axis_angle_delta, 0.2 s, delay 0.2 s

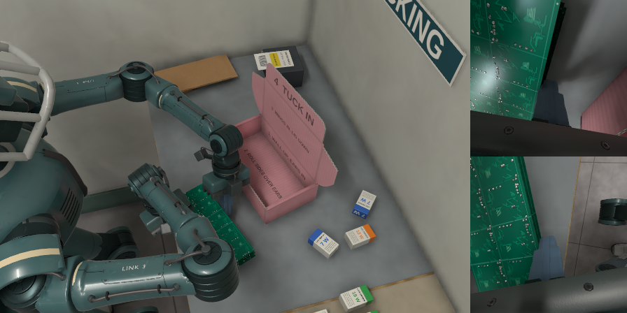R 338 -104 793, 23 -25 -94, -96 -19 -18, 0. L 464 -76 793, -14 -28 -95, 96 20 -20, 0. Base. Camera 257 -652 1821, 23 56 -80, 92 -39 -1

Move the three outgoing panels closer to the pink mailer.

right position: 0.0 4.0 -1.4; rotation: 0.04 -0.13 -0.99 16.3; gripper: 0.0
left position: -1.4 -0.1 -1.6; rotation: -0.04 0.07 -1.00 17.0; gripper: 0.0
base: 0.0 0.0 0.0
